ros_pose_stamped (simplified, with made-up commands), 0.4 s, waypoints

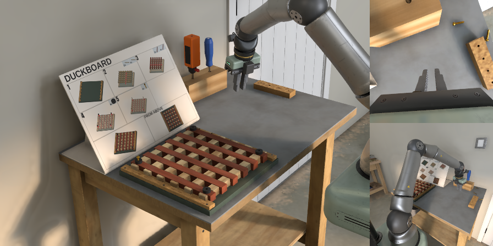R 606 -89 59, 18 -7 -98, -36 -93 0, 16. Base. Camera -463 1446 897, 58 -67 -46, -77 -64 -4
pose: {position: {x: 0.6061, y: -0.0887, z: 0.0589}, orientation: {x: 0.979, y: -0.182, z: 0.093, w: 0.017}}
gripper: {position: 0.0159}
base: {forward: 0.0000, left: 0.0000, turn_left: 0.000}

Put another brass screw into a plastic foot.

pose: {position: {x: 0.6208, y: -0.2534, z: 0.0495}, orientation: {x: 0.961, y: -0.277, z: 0.006, w: 0.002}}
